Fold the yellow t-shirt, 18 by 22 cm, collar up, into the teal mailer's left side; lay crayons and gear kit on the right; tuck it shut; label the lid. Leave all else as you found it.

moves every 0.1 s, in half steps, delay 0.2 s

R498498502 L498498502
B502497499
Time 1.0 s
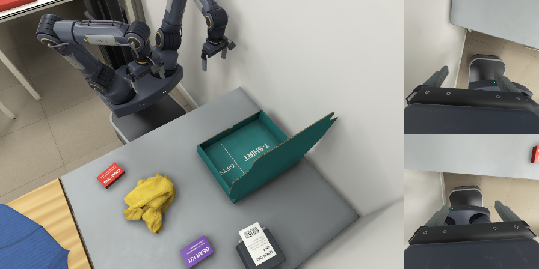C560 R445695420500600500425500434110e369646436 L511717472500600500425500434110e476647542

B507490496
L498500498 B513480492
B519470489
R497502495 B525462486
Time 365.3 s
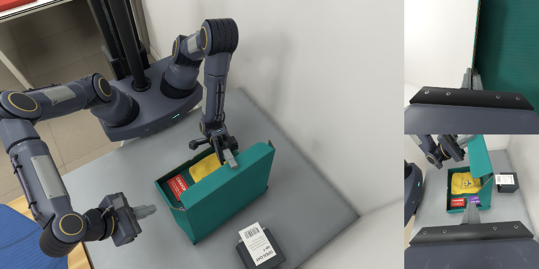C560 R465674292559571539555500416000e386624335 L521669319526460412523591465003e508619397

hold
L500496502507500507510
L500492502518500515507
L499490504523500518500
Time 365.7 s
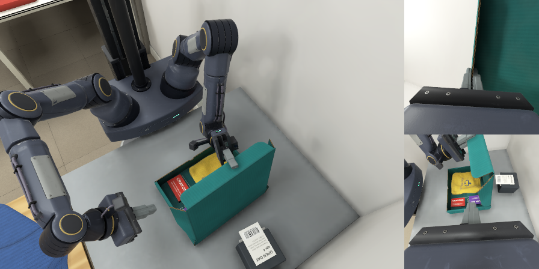C560 R465674292559571539555500416000e386624335 L521669319527460412523591466003e508619397

L499492504523500518512
L499498504525500517500
L499498504523500516509
L499496504520498514500
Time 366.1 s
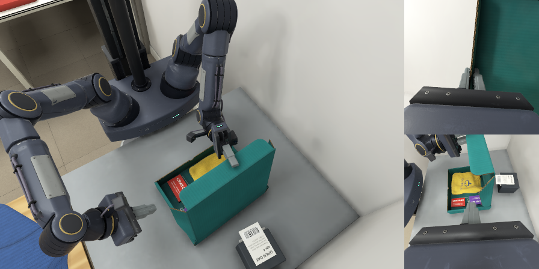C560 R465674293559571539555500416000e386624335 L520667319531480407511598483010e507610408

L499496504515500509511
L499496504513500506500
L501496504511500508504
L499496504511500508500
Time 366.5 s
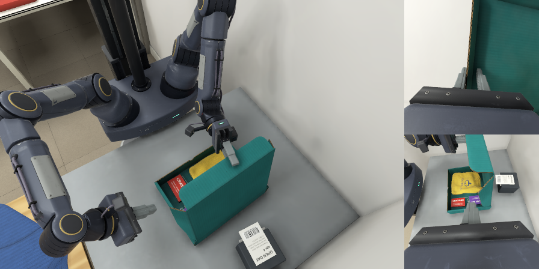C560 R465674292559571539555500416000e386625334 L520667320532496405502600497023e506605418

L499496504511500508504
L499494504511500508500
L499496504511500506505
L499496504511500506500
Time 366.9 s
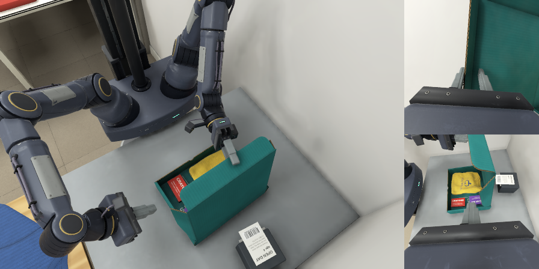C560 R465674292559571539555500416000e386624334 L520667320532506406496600505031e506602424

L497496506511500508494
L488490522509500506500
L477486539506500503492
L471486548506500503500
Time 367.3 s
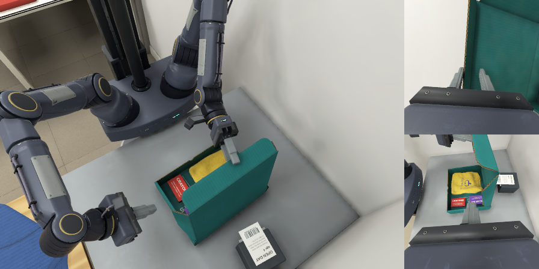C560 R465674292559571539555500416000e386624334 L520666321532516407491599514037e505600429

L471486548505500505492
L471484548505500505492
L474486542
L485490528502500500500
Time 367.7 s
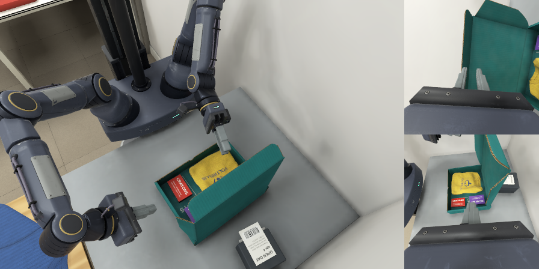C560 R465674293559571539555500416000e386625334 L513663330531521407488598518021e504598441

hold
hold
hold
hold
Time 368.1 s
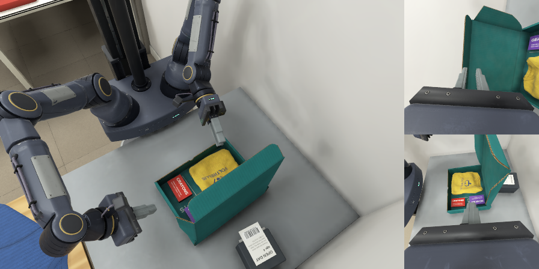C560 R465674292559571539555500416000e386625334 L511661335531522408487597519021e504597448

L498498500500502502500
L497498495501504504500
L496498491503506507500
L496498489504508509500
L494498487508512514500
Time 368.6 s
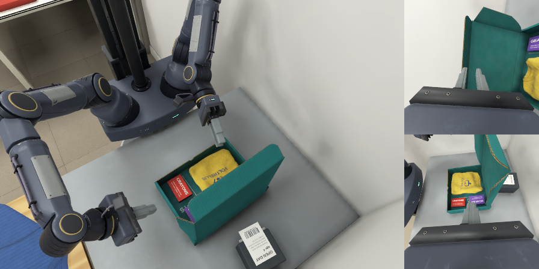C560 R465674292559571539555500416000e386625334 L510661334529523407486597520021e504597448

L497496485511514516500
L499498486513516517500e499500506
L502500490518516515500
L506502499522514516500
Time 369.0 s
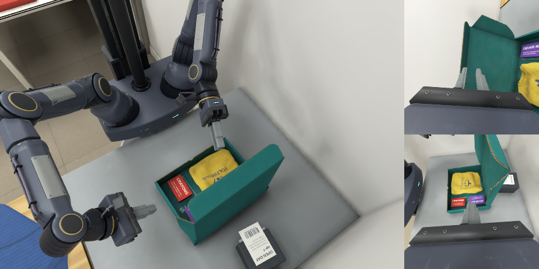C560 R465674292559571539555500416000e386625334 L509661331519531407479594527021e505597449

L517502509523510516500
L525504517528508515500e503500509
L530506526532506514500
L542508538534502512500
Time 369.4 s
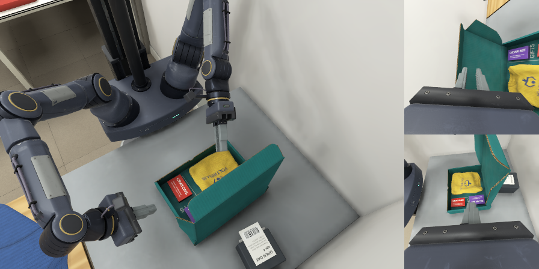C560 R465674292559571539555500416000e386625334 L511662330505546412471586543021e505597451

L545506547535498510500
L551506556535494508500
L551504558535492508500
L548502559532490506500
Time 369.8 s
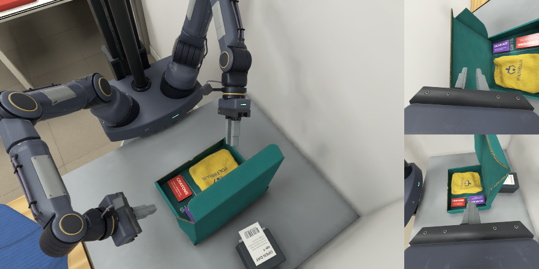C560 R465674292559571539555500416000e386625334 L520663337498567425465570563021e505597453

L545500557528488505500
L538498551526488505500
L529498542520490502500
L521498530514494500500
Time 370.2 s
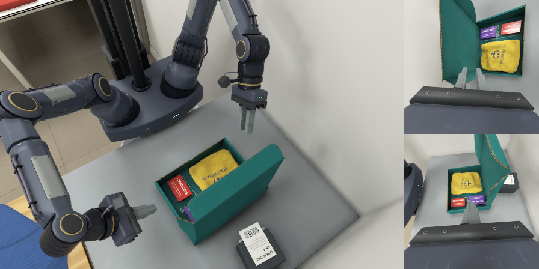C560 R465674292559571539555500416000e386625334 L530664349500582443457551574021e506598455

L509498518508496501500
hold
hold
hold
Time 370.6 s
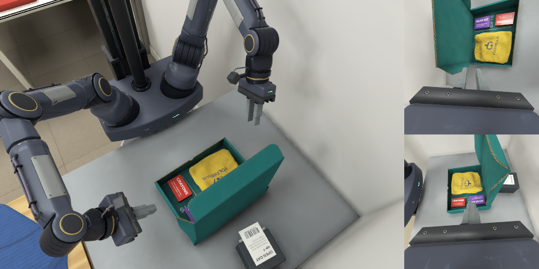C560 R465674293559571539555500416000e386625334 L535664355501588453452542577021e506598455

hold
R510502492498502502513 L522500500504504511493
R518506479497502506525 L545500498509506520488
R523510474497502508500 L554500495510504524500
R521510475497504506538 L551500497512504524480
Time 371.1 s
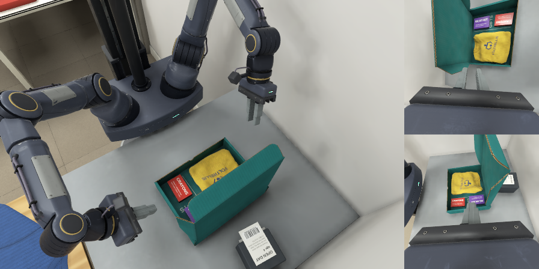C560 R465674292559571538554500416000e387625334 L537664355498589454451539578021e506598453

R518508477497504506500 L549498501512506524500
R519508475495504505533 L547500498510506524500
R521508475495504505500 L537512488507502519500
R521508475497504506517 L524524480505498515500
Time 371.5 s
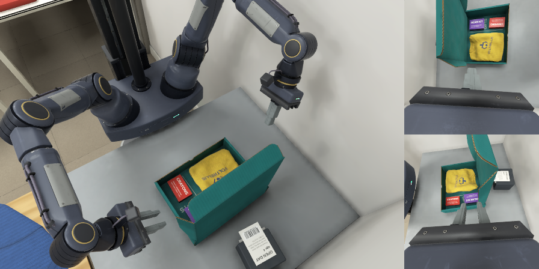C560 R470676286556575535553501415032e394629330 L548664354480590462449523583000e511600437

R519508475497504508500 L518530477503496515500
R521508475495502505513 L517530475503496515500
R521508475495502505500 L517528475503496515500
R519508475497504506513 L517530475503496515500
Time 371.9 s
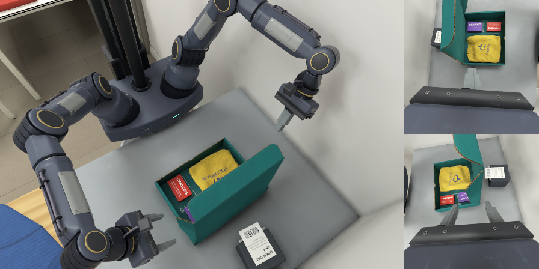C560 R475679280554578532550501413063e401633327 L555668350468588466446512583000e518607425

R519508475497504506500 L518530477503496515500
R519508475495504505511 L516528478502496513500
R520508477495502505500 L509524485501496508500
R516506480497502506500 L501522494
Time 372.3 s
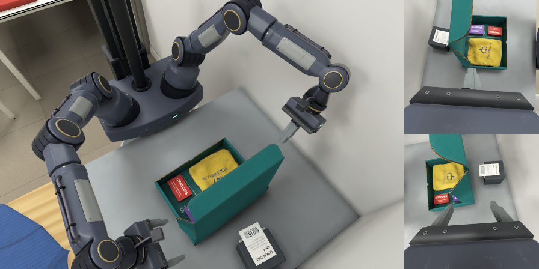C560 R479681273551581528548500412089e410639325 L559675344459585468443503582000e525615416

R510504492 L498520500500500500500
R504500503 L496520501
L496512501
R499498504
